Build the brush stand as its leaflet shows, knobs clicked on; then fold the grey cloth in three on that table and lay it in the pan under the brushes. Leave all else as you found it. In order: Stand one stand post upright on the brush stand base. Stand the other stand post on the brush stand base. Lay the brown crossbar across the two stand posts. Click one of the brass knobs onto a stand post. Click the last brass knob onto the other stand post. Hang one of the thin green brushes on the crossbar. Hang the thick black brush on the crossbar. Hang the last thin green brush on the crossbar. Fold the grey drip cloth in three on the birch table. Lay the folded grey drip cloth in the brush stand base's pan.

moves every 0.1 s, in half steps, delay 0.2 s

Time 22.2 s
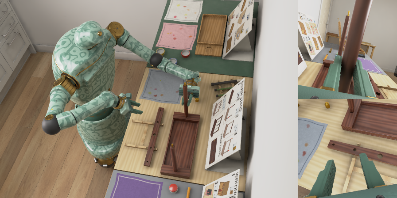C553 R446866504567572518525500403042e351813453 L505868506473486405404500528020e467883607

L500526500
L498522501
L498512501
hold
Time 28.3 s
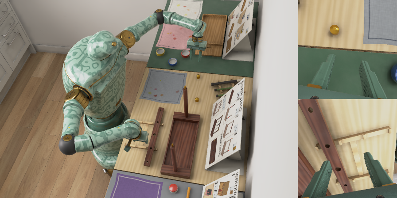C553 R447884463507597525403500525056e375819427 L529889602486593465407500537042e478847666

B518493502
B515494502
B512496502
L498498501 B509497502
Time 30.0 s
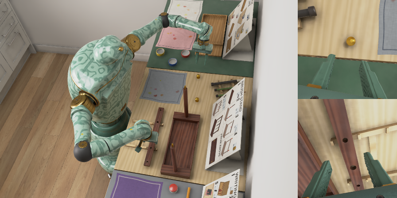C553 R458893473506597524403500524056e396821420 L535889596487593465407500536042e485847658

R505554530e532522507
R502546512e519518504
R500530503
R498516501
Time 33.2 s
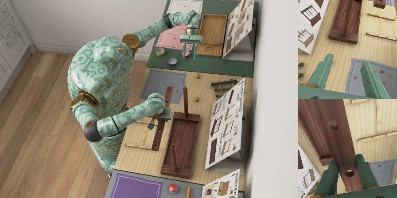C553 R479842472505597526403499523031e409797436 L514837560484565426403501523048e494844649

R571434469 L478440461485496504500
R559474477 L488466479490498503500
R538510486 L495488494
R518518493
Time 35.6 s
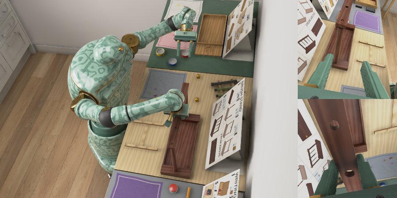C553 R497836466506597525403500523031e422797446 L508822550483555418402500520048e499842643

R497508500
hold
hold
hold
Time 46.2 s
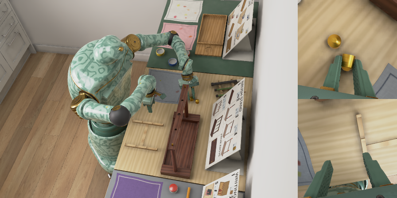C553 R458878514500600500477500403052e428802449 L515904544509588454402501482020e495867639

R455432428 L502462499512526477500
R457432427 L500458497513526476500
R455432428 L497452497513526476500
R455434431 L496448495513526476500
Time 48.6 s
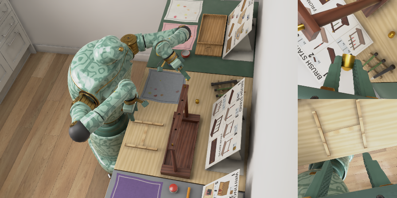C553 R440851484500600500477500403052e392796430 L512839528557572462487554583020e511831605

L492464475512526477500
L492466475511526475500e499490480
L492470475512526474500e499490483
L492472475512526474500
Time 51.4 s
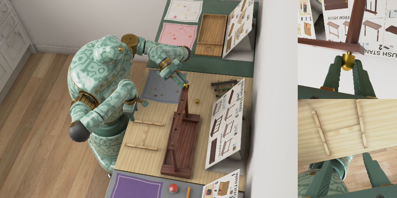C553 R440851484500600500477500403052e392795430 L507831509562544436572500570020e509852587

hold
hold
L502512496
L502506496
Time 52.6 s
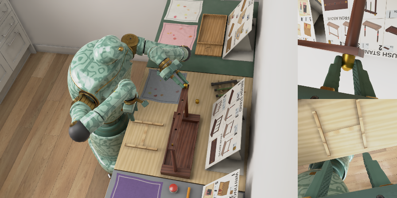C553 R441851484500600500477500403052e392795430 L507831508562545436572500570020e509851587

R552540561499486483500e564494527
R560548575499484477497 L498498501
R564550585501482476500 L489480509
R563550588501482476500 L485466523500498500500
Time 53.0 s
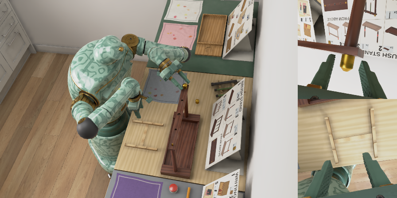C553 R450858495511599499485501401049e405795435 L507831509562545436572500570042e509852586

R565548586501484476500 L495470554501488504500e516420557
R568548581501484476500 L514492585503476510500e513414593
R576546575500486479500 L538524591503470513500
R584546568502486480500 L556550579504470515500
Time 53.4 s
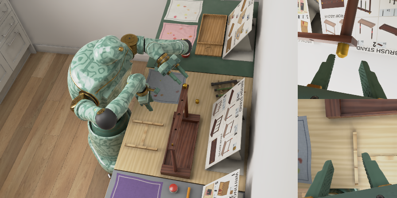C553 R464869513527596501497502400049e423797447 L507827519566548442565501576042e512838597

R590546560500486482500 L567566564506470513500
R595544553500488482500 L569570560507470512500
R597542547500490484500 L567572558505472512500e487552550
R601540543500490484500 L567574558505472512500e485558547
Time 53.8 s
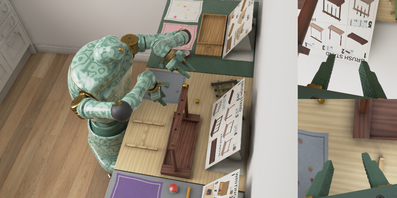C553 R483879526538592504506501400049e437803460 L520839534572556459547504588042e511843612

R603540539500490484500 L566574557505472512500
R601538533501490486500 L566572557505472512500
R587532526501492489500 L566572557505472509500
R569522520499494490500 L562572555505472509500
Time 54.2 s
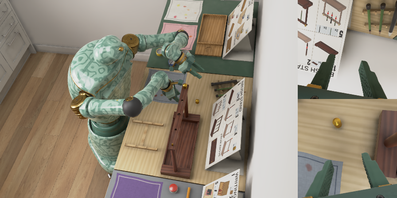C553 R504888534546589507513501401049e446814470 L535855546573564476528504596042e507853622

R537512510 L553560547505476509500
R513504502 L539546537502482509500
L520526520501490504500
hold
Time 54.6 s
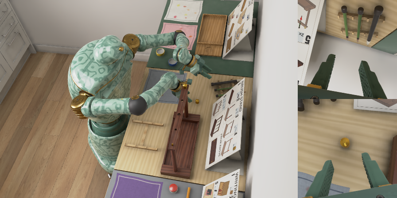C553 R513891537549587508516500401049e449818475 L547869556571569491510503599042e504858627

hold
L499498498
R504500502
R532512510
R558528513
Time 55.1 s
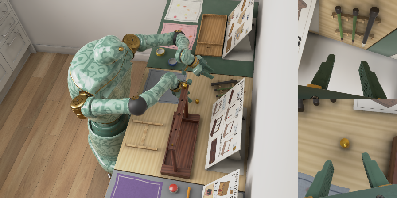C553 R514891537549587508516500401049e449819475 L547869556572569491509503600042e503859628

R557546512
R539556509
R518552506
R504542502
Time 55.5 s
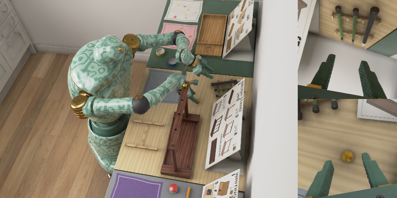C553 R524898539548587508516500401049e453828483 L547869556572569491509503600042e504859628

R500524500
hold
hold
R497498500500500500460
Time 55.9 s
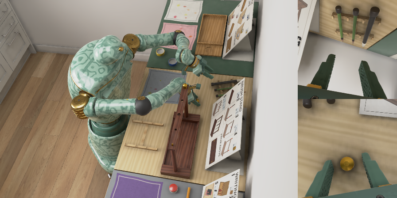C553 R525906540549587508516500401049e453833484 L547869556572569491510503600042e503859628

R499500498500500500460
R500500500500500500462
hold
hold
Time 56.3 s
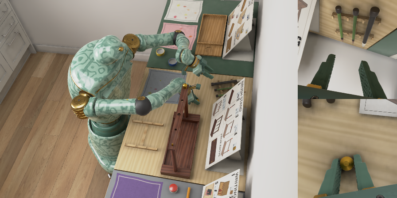C553 R525906540549587508516500401020e453833484 L547869556572569491510503600042e503859628

hold
R494476500500504500500 L511510485501494510495
R486452496500508500500 L522524471501486520491
R464434486500518500500 L527528461502484524500
R441428477500528500500 L525528461503486526500
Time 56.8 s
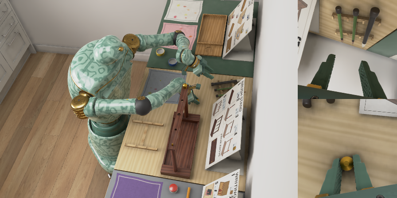C553 R524903540549587507514500401020e453829483 L549871554568573494506503600033e505859622

R429422468500532500500 L525526461502486527500
R428422461500534500500 L523526465501486523500
R433422455498534501500 L513516478502490514500
R437424451500534503500 L502504493
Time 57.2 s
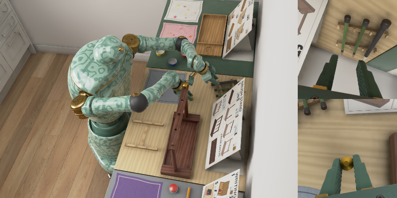C553 R512888534550586498495500400020e447812477 L555877546553585502494501600033e509857608

R440424444500534503500
R443424438500536500500
R448426432500536500500
R454426429500536503500
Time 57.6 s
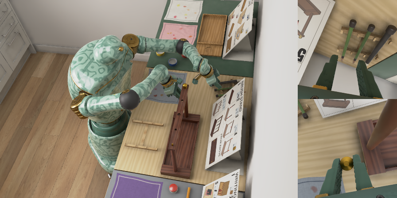C553 R498870521548586484467500405020e438798470 L556879544550587505492500600033e509857607

R458428423500536503500
R461430420498536501500
R466434416498534501500
R469434411500534500500
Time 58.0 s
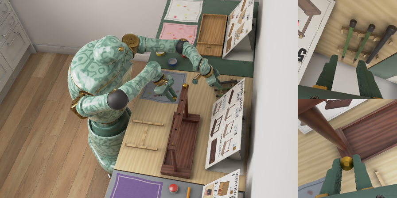C553 R490857508543587474447500415020e427788462 L556879544550587504492500600033e509857607

R477438407500534500500
R481442403498532501500
R486444402498532501500
R489448400500532500500
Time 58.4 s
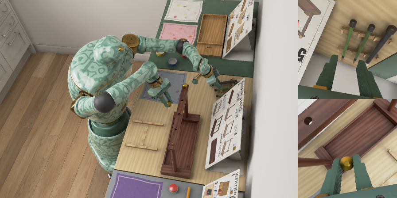C553 R484842486534587464427500432020e415782455 L556879544550587504492500600033e509857607

R492452397500532500500e469498476
R496456396498530501500e478510471
R500460395498530501500e485510476 L500500500
R503466392498528501500
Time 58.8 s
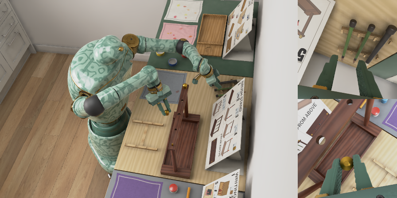C553 R483832466525587457414500450020e407782450 L556879544550587504492500600033e509857607

R508468391497528500500e497510487
R509472390497528500500e507516486
R514480389497528500500e516516491
R515488396497528500500
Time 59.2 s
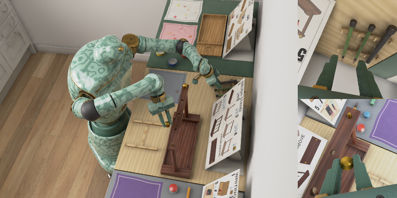C553 R484826446517587454406500466020e407784446 L556879544550587504492500600033e509857607

R511502423499522498500
R507510452499514498500
R503510479498508501500
hold
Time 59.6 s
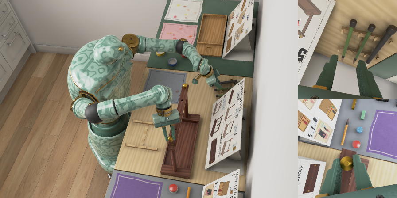C553 R487825427509587451401500483020e410787445 L556879544550587505492500600033e509857607

hold
hold
R500504503502500499500 L494542500
R501510507503500497500 L490586498e482558507
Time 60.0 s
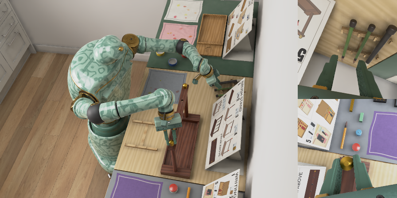C553 R487826426507587450401499485020e411787446 L556879544550587505492500600033e509857607

R502514509504500499500 L490608501
R502514509 L492600499
R500514506 L494582500
R500516503 L497558500499502498467
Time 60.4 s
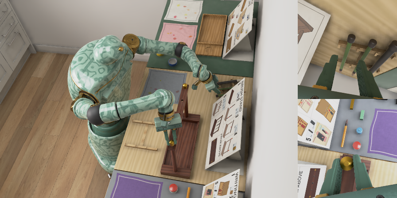C553 R488828428508588452401500485020e412789445 L555896544550587505491500600033e505869608

R498518501 L498532501
R498520501502500499500 L498510501500500500500
R497518500
R499520498
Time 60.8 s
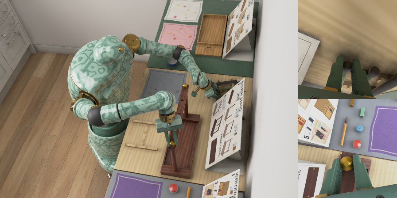C553 R488832428508587452401501485020e411790443 L554907544551586504492500600014e503872609

R500520497
hold
R500514497
R500506497
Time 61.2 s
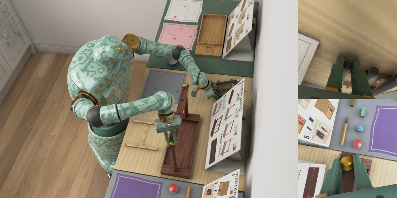C553 R488832428509587452401501485020e411790443 L554907544550586504492500600014e503872609

R500500497
R500494500
R500492500
hold
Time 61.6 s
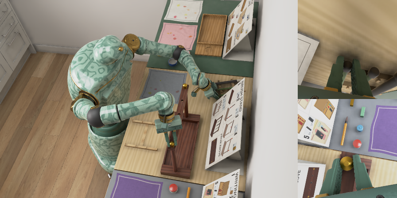C553 R488832428508588453401501485020e411790443 L554907544550586504492500600014e503872609

hold
hold
R498500501 L499480498497498503500
R498504501500500500522 L493458495494496505500
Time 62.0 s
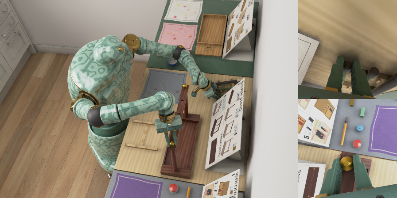C553 R488831428508588453401501485020e411790444 L554906544550587504492500600014e503872609

L481434484488488510500
R497496503 L468420475482482515500
R498480507 L461410463476478518500
R496464514500498500500 L457406458476478518500
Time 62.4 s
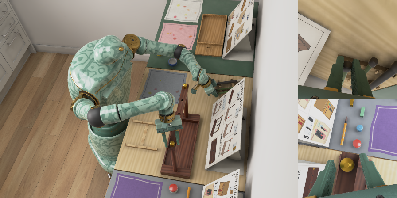C553 R488832428508588453401501485042e411790444 L551895541544590500484508598014e506867607

R485466526504486505500 L455404456477478519500
R473482536509474508500 L454404455477480519500
R464500544511468509500 L457404452477480519500
R457512552512468511500 L459402451477478519500
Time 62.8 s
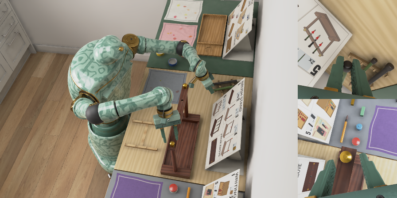C553 R485826433510589456403499475042e408786445 L542875532532594491467521592014e510853602

R454516557512468511500 L460402453476478518500
R451520557512468511500 L460404453476480518500
R450522558512468511500 L462404451474480519500e499444467
R450526558512468511500 L463404447474478519500
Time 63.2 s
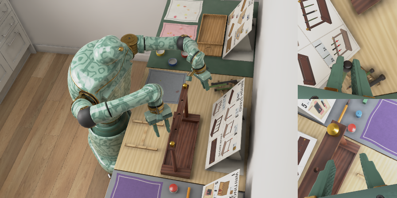C553 R474830446513594467414494450042e400786440 L533853521521595477447530579014e511838596

R449528561512466511500 L465408446476478518500
R449528561512466511500 L465406446476478518500
R448528559512468511500 L465408446476478518500
R448530559513468512500 L466412445474478519500
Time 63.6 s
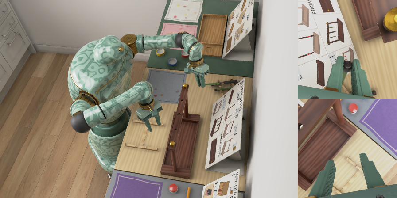C553 R465835456513596476427493432042e394789436 L526835510514593465433534566014e510825588

R450532558513468512500 L468416443474478519500
R451532557512468511500 L467418442476478518500
R450532555512468511500 L465420440476478518500
R450532555512466511500 L467424439476478518500
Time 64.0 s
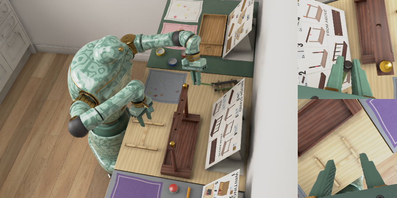C553 R455841468509599487445494417042e391792432 L520817498508587451418534547014e505815580

R451532557513466512500 L467428436473478518500e475474455
R453530553512468511500 L467432433473478518500
R459526545511474509500 L466436432476478518500
R467520536509480508500 L463440429476478518500
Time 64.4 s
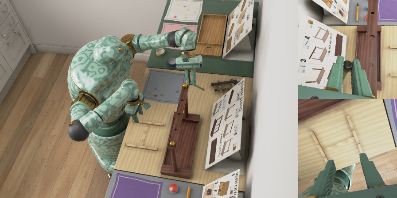C553 R445848479504600496467497406042e391795430 L513802485505578438408528527014e499808571

R481512521505488506500 L462446424473478518500
L462454424473476518500
L460462421476476518500
L455468415474478516500
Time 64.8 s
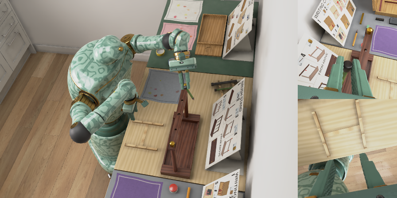C553 R440851484500600499477499403042e392797429 L505791469506567426402518507014e492803562

L451480411474478516500
L451492413476478518500
L464506436482482513500
L476516462487488506500
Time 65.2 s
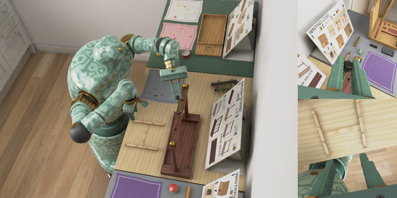C553 R440851484500600500476500403042e393797429 L495786451511555417401504490014e483802552

L490514485493496504500
hold
hold
hold
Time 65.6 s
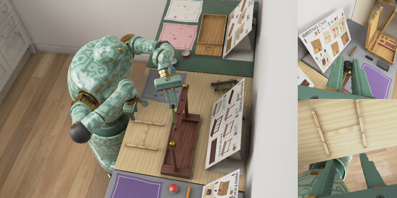C553 R440851484499600500476500403042e393797429 L492789445513550414401500485014e484805550

L501506502499500498500
L503514503496498498500
L504524505494500500500
L504530505493500501500
